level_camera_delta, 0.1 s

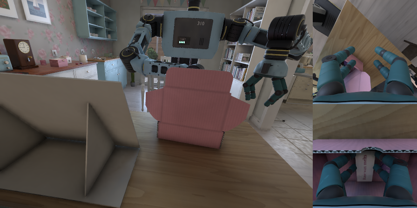R 142 304 509, 0 100 0, 98 0 -22, 38, tips 19 -26 130, 19 28 131, -19 27 131, -19 -27 131. L 376 153 465, 0 100 0, 53 0 -85, 43, tips 19 30 131, 19 -30 131, -19 -30 131, -19 30 131. Base. Camera 323, 2 38 92, 100 -5 0

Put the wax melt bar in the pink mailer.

R500500500500500500494t500499500i500501500m500501500r500499500 L500500500500500500501t500500500i500500500m500499500r500501500 B500500500
